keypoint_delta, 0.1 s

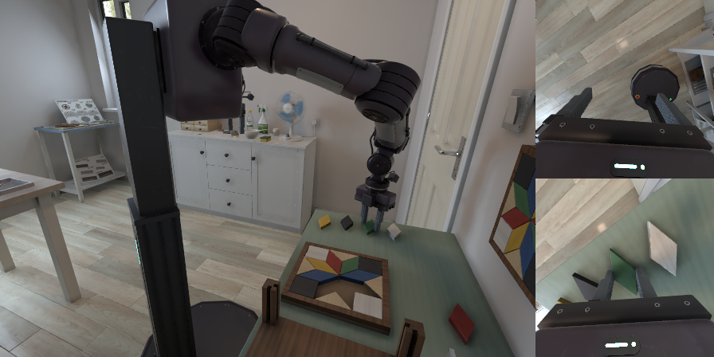R 336 424 744, 0 100 1, 62 1 -78, 37. L -148 198 1222, 0 100 0, 54 0 -84, 110. Base. Camera 442, 0 34 94, 100 -1 0

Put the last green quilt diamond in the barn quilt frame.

R500498500503499497497499504 L500500500500500500500500500
